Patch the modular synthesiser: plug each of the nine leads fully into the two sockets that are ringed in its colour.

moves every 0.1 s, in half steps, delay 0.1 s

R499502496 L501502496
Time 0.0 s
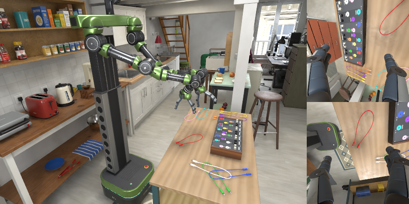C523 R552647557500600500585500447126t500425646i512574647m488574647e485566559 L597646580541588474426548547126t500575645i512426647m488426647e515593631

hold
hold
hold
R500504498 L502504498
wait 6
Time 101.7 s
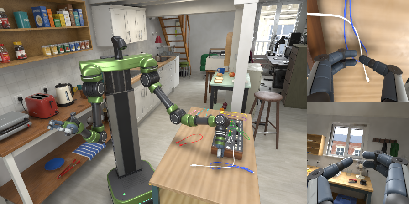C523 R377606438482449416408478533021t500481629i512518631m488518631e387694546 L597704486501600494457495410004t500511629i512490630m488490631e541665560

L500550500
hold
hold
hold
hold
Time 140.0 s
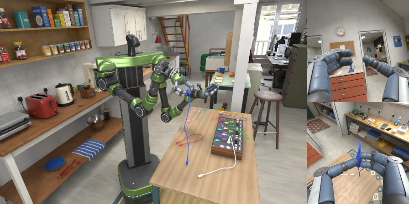C523 R541587478530547417408491461002t500492625i512511630m488511630e476637539 L607606552573450453457521412021t500520629i512482631m488482631e523694621

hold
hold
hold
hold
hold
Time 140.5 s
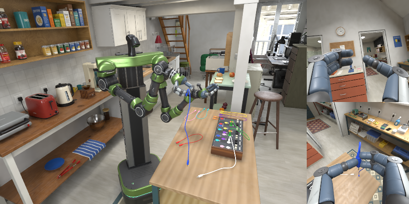C523 R541587478530547417408491461002t500492625i512511630m488511630e476637539 L607606552573450453457521412021t500520629i512482631m488482631e523694621

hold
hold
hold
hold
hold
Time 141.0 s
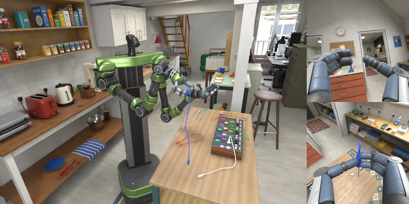C523 R541587478530547417408491461002t500492625i512511630m488511630e476637539 L607606552573450453457521412021t500520629i512482631m488482631e523694621

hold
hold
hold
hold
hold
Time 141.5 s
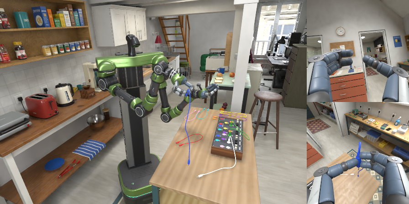C523 R541587478530547417408491461002t500492625i512511630m488511630e476637539 L607606552573450453457521412021t500520629i512482631m488482631e523694621

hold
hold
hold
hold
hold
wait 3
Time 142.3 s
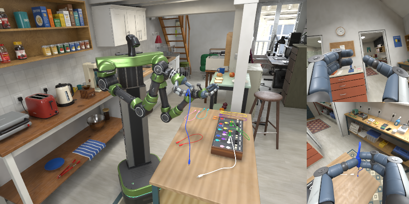C523 R541587478530547417408491461002t500492625i512511630m488511630e476637539 L607606552573450453457521412021t500520629i512482631m488482631e523694621

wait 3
R494504498
R471510494
R441518489
R405530485
R382538483
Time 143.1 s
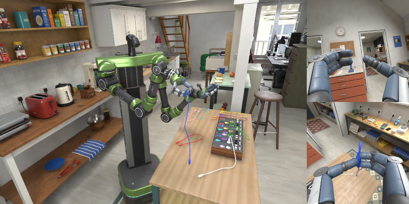C523 R536588478530547417408491461002t500492625i512511630m488511630e472641537 L607606552573450453457521412021t500520629i512482631m488482631e523694621

R375556485509502502500
R385574493516504503500
R424596511525506505500
R470614532530508505500
R518618553532508506500
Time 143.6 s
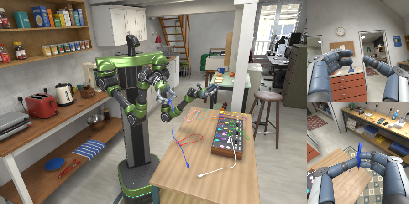C523 R515602478528554421408493462002t500492625i512511630m488511630e461653535 L607606551573450453457521412021t500520629i512482631m488482631e523694621

R549612566532508506500
R567602576532508506500
R577594579533508505500
R580590582533508505500
R584588583531508503500
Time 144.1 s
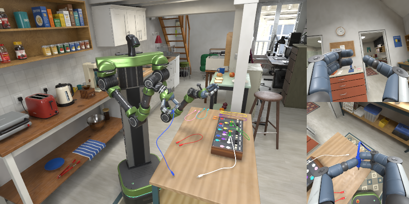C523 R526623492522572434406498467002t500492625i512511630m488511630e465660547 L607606552573450453457521412021t500520629i512482631m488482631e523694621

R584588583530508505500
R586588581530508505500
R582592576530506505500
R579600571533506505500
R574610561533506505500
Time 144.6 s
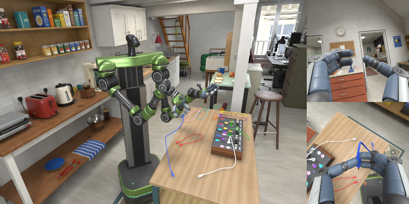C523 R543641510516585449404501472002t500492625i512511630m488511630e469662557 L607606552573450453457521412021t500520629i512482631m488482631e523694621

R569618551531508503500
R567624544531508503500
R566626543531508503500
R566626543531506503500
R566626543531506503500
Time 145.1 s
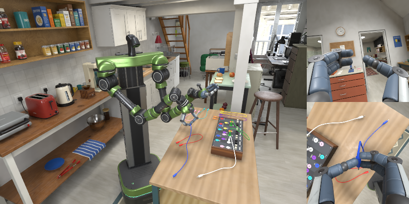C523 R557665521510594469403503478002t500492625i512511630m488511630e470664562 L607606552573450453457521412021t500520629i512482631m488482631e523694621

R566626543531508503500
R564626542531508503500
R566626543531508503500
R564626542530506505500
R560624541529506503500
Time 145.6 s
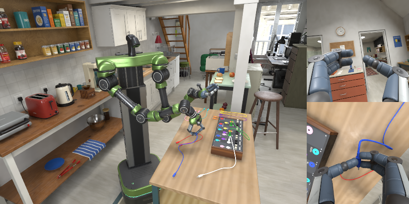C523 R571690531506599490401504484002t500492625i512511630m488511630e474660563 L607606552573450453457521412021t500520629i512482631m488482631e523694621

R551618541527506502500
R536608538523506501500
R520596533516504500500
R507578522
R502562510
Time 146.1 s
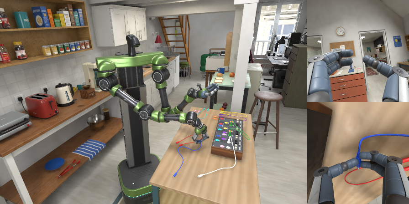C523 R579713539503600506401504488002t500492625i512511630m488511630e479654563 L607606552573450453457521412021t500520629i512482631m488482631e523694621

R500540503
R500522497501500498500
hold
hold
R500504497
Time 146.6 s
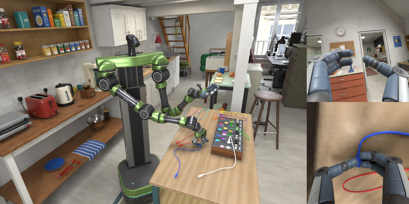C523 R579718541504600507401504488002t500492625i512511630m488511630e479654563 L607606552573450453457521412021t500520629i512482631m488482631e523694621

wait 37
Rt500515489i500485491m500483490
Rt500506497i500494496m500493495
Rt500493502i500504499m500503499
Rt500488504i500507501m500507500
Rt500488504i500508501m500508500
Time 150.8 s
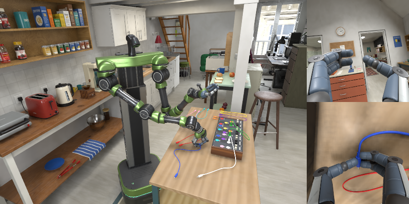C523 R579718541504600507401504488007t500489626i512513629m488512630e479654563 L607606552573450453457521412021t500520629i512482631m488482631e523694621

Rm500506501
Rt500497501m500502500
Ri500503501
R500498497t500499501
R500482497
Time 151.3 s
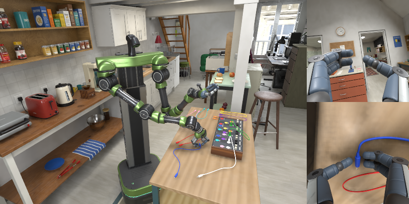C523 R579718541504600507401504488022t500480629i512519630m488519630e479654563 L607606552573450453457521412021t500520629i512482631m488482631e523694621

R500466497
R500452497t500501500i500499500
R500456497
R500472497
Ri500499500
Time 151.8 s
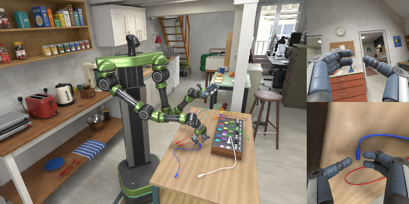C523 R579710541504600507401505488022t500480630i512519631m488519630e478655563 L607606552573450453457521412021t500520629i512482631m488482631e523694621

hold
hold
R500502497
hold
B503495499
B509486496
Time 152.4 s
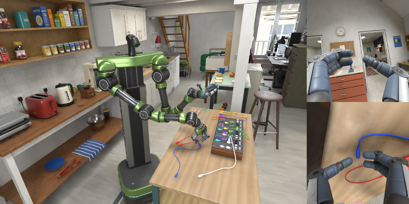C523 R579710540503600507401504489021t500480630i512519631m488519630e478655563 L607606551573450453457521412021t500520629i512482631m488482631e522694620

B517476494
B523467491
B528459489
B532452487
B535447486
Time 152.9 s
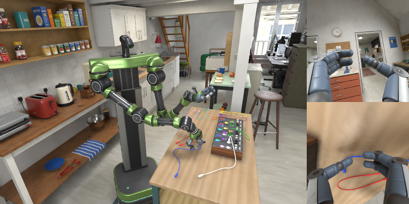C523 R562710518504600507400504492021t500480630i512519631m488519630e464654544 L590606528571450450454521414021t500520629i512482631m488482631e510694600

B536443486
B537443486
B536444485
B535447486
B533451487
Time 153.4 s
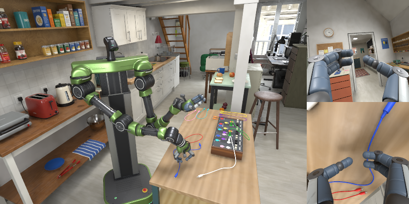C523 R535710484505600507400505497021t500480630i512519631m488519630e439654517 L563606492568450446450522416021t500520629i512482631m488482631e487694570

B530457489
B522467491
B516477494
B509487496
hold
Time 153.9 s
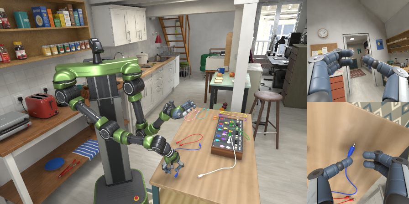C523 R519709467505600507400505500021t500480630i512519631m488519630e424654502 L548606474567450445447521417021t500520629i512482631m488482631e473694553

hold
hold
hold
hold
hold
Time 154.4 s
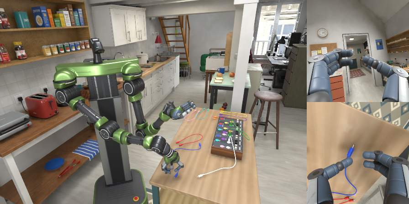C523 R519710467505600506400505500021t500480630i512519631m488519630e424654502 L548606474567450445447521418021t500520629i512482631m488482631e474694553

hold
hold
hold
hold
hold
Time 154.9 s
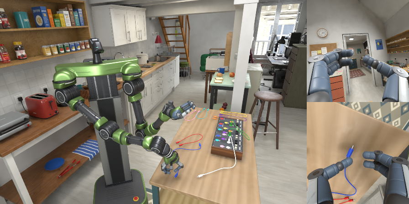C523 R519710467505600506400505500021t500480630i512519631m488519630e424654501 L548606474567450445447521418021t500520629i512482631m488482631e473694553

hold
E496492
E488479
E483469
E485474
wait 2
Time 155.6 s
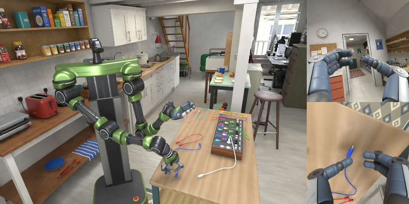C523 R519710467505600506400505500021t500480630i512519631m488519630e424654501 L548606474567450445447521418021t500520629i512482631m488482631e473694553

hold
hold
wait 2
R490500473492500491500 L505524496501496514500
R472494449485500482500 L508542493501492526500
R450488418477500475500 L508560491500488539500
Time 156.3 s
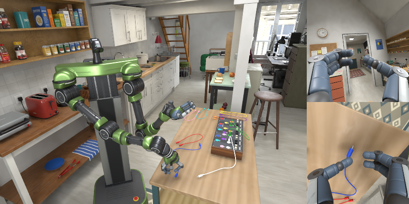C523 R518709465507600504400507500021t500480630i512519631m488519630e421658502 L548607474569452445447519417021t500520629i512482631m488482631e472694554

R437484397476502474500 L508568491500486544500
R431482384474502478500 L508572491500486548500
R428480377473502482500 L512574491501486549500
R426480376473502487500 L512576491501486549500
R423478377474502489500 L515574490501486549500
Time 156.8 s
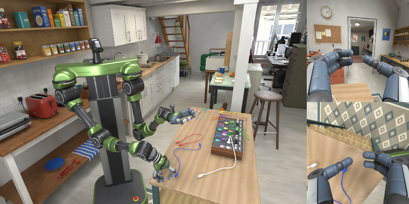C523 R505705443523597487403522498021t500480630i512519631m488519630e406669499 L550621472585477452452504413021t500520629i512482631m488482631e468695556

R421478378474504489500 L512574491501486549500
R420476380474504492500 L513574489500486551500
R416476382473506494500 L513574489500484551500
R412474384473506494500 L513574489500484551500
R409470390471506495500 L513574489501484549500
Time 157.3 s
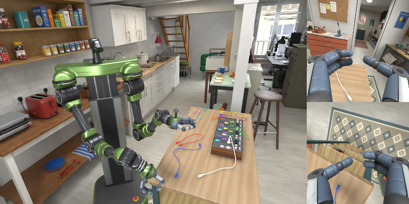C523 R488699419528591469404528496021t500480630i512519631m488519630e397673494 L552636471592508461462489408021t500520629i512482631m488482631e469694554

R403470396471506495500 L515576490501486549500
R398466401470506496500 L515574490501486549500
R394464408470506496500 L515574490501486549500
R389464413469508498500 L515574490502486552500
R386462418469508498500 L515574490502486552500
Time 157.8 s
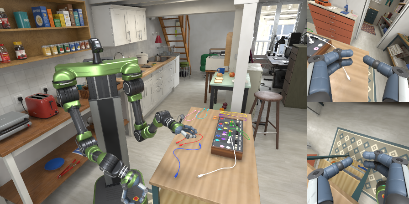C523 R467692398530581450405531494021t500480630i512519631m488519630e386677491 L554651469587539471477479405021t500520629i512482631m488482631e472694549

R383460423468508500500 L515574490503484550500
R382458429467508502500 L515574490501484549500
R379456434467510502500 L515574490501486549500
R377454441466512503500 L517574491501486549500
R373452447466512503500 L518574489501486549500
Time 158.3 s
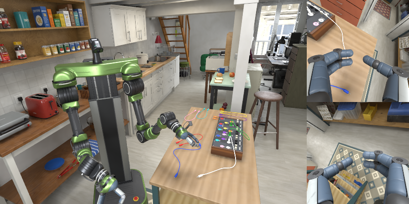C523 R443682383526568431405530492021t500480630i512519631m488519630e376681492 L556666468571568479495475403021t500520629i512482631m488482631e478692543

R372450454466512506500 L518576489501486549500
R370448462466512506500 L518574489501486549500
R370448469466512506500 L518576489501486549500
R371446476465512508500 L517574491501486549500
R369444482466514510500 L517576491501486549500
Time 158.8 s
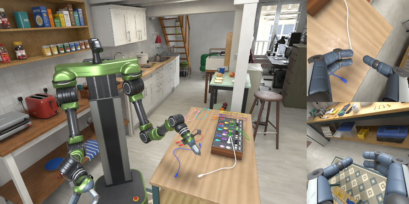C523 R416671375518550415403525494021t500480630i512519631m488519630e367684495 L559681466545588486513478403021t500520629i512482631m488482631e485689538

R370442489466514510500 L518576492501484549500
R369442498466516510500 L519578490501484549500
R370440506467516513500 L519578490501484549500
R371440511466518515500 L517576491500486548500
R374438517466518515500 L516574493500486548500
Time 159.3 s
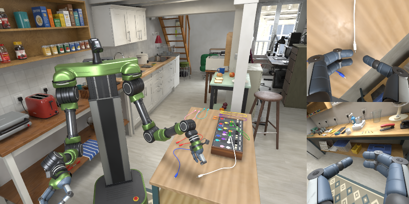C523 R389658374506530405401516499021t500480630i512519631m488519630e359688501 L561696465514599490530486406021t500520629i512482631m488482631e493686535

R375438525466518515500 L513574494500488544500
R377436533468518516500 L512572495500490532500
R380434539468518519500 L506568497500494521500
R385432547468520519500 L505548499
R388432553467520520500
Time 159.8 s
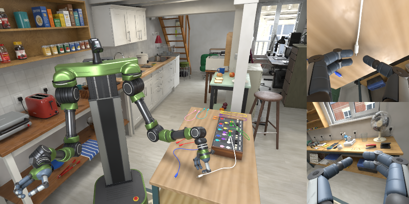C523 R363644380492507401400506508021t500480630i512519631m488519630e353690508 L562710464490599490539495408021t500520629i512482631m488482631e498684535

R392432562467522520500
R397430570468522523500
R403430576470522524500
R407430580470522524500
R410430584470524524500 L502506497
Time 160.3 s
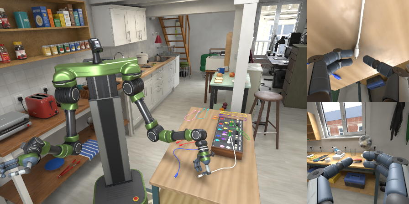C523 R340628394479483404403494522021t500480630i512519631m488519630e350693516 L562711464489599490539495408021t500520629i512482631m488482631e498684535

R413430586472526525500
R415430587473528526500
R417432588473528526500
R422436582475528527500 L503504499
R432444574479526525500
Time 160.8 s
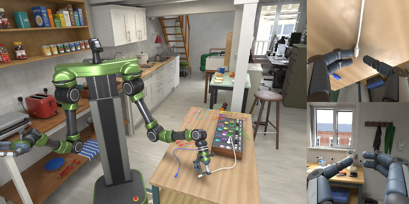C523 R322613412468460414410483541021t500480630i512519631m488519630e349694523 L562711464489599490539495408021t500520629i512482631m488482631e498684535

R456462548486518517500
R478480526
R494494506
hold
hold
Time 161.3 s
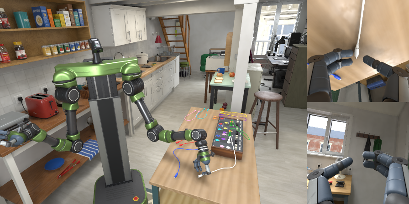C523 R314607420464450421417479551021t500480630i512519631m488519630e348694525 L562711464489599490539495408021t500520629i512482631m488482631e498684535

R504502498
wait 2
R505502499 L507506500
hold
L507506500
R505502499
hold
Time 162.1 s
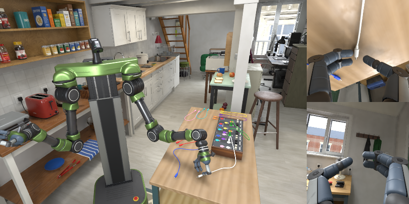C523 R314607420464450421417479551021t500480630i512519631m488519630e348694525 L563712464489599490539495408021t500520629i512482631m488482631e498684535

hold
L503506499
L501508498
L500512500
L498516499502498501500
L498518499
L501518498
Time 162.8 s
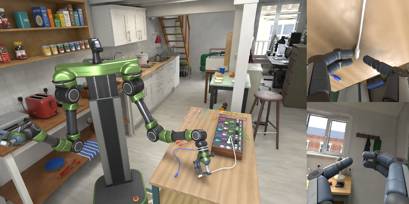C523 R314607420464450421417479551021t500480630i512519631m488519630e348694525 L562713465489599491540496408021t500520629i512482631m488482631e497684535

L501518498
L503518499500498500500
L501520498
L501520498
L501520498
